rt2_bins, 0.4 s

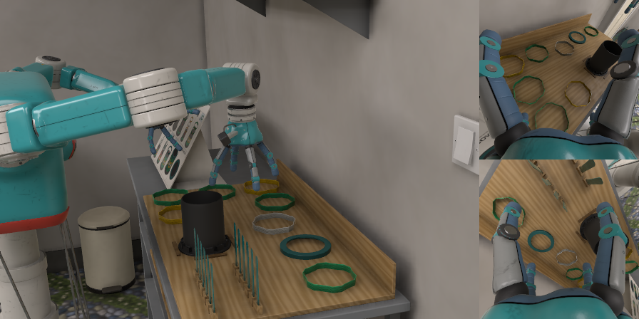R 495 -288 1057, 0 0 -100, 0 100 0, 126, tips 0 -73 123, 72 0 123, 0 72 123, -72 0 123. L 475 228 1039, 52 -73 -44, -23 -61 75, 126, tips 0 91 111, 90 0 112, 0 -90 111, -90 0 112. Base. Camera 61 -1533 1492, 31 91 -29, 94 -33 -4

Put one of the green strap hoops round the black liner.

0 128 128 128 128 128 128 0 128 128 128 128 128 128 128 128 128 128 128 128 162 118 97 102 95 158 0 128 128 128 128 128 128 128 128 128 128 128 128 128 128 128
